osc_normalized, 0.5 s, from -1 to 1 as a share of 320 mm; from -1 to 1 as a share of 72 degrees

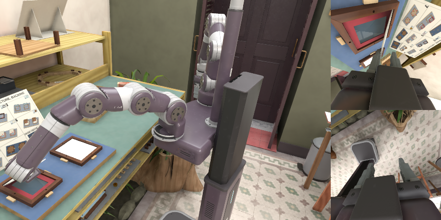R 224 -401 172, 0 -1 -100, -1 -100 1, 71. L 405 587 145, 71 -37 -60, 69 15 71, 31. Base. Camera -389 905 786, 49 -74 -46, -82 -57 6

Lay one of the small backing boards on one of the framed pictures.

[0.000, 0.000, 0.000, 0.000, 0.000, 0.000, -0.52, -0.078, -0.015, -0.166, 0.000, 0.000, 0.000, 0.35, 0.000, 0.000, 0.000]
